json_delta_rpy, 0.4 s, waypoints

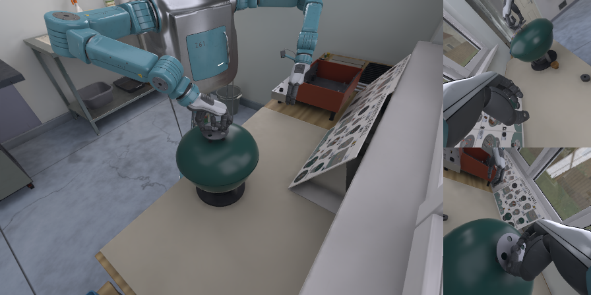R 506 -256 1064, 1 0 -100, 62 79 0, 8, tips 17 30 107, 18 61 108, 6 45 63. L 480 140 1002, 5 -9 -99, -54 84 -10, 30, tips 15 -24 125, 24 -69 126, 6 -69 125. Base. Camera 947 -547 1492, -60 42 -68, 61 79 -5

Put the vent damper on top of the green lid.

{"right": {"position": {"x": 0.1, "y": -0.1, "z": -19.7}, "grip": 0.00, "thumb": {"thumb_x": 0.0, "thumb_y": 2.5, "thumb_z": -1.5}, "index": {"index_x": 0.5, "index_y": -4.0, "index_z": -2.0}, "middle": {"middle_x": 0.0, "middle_y": 0.1, "middle_z": 0.0}}, "left": {"position": {"x": 0.1, "y": -0.1, "z": -0.3}, "thumb": {"thumb_x": 0.0, "thumb_y": -0.3, "thumb_z": -0.1}, "index": {"index_x": 0.0, "index_y": 0.1, "index_z": 0.0}, "middle": {"middle_x": 0.4, "middle_y": -0.5, "middle_z": -0.1}}, "base": {"forward": 0.0, "left": -0.1, "turn_left": 0.0}}
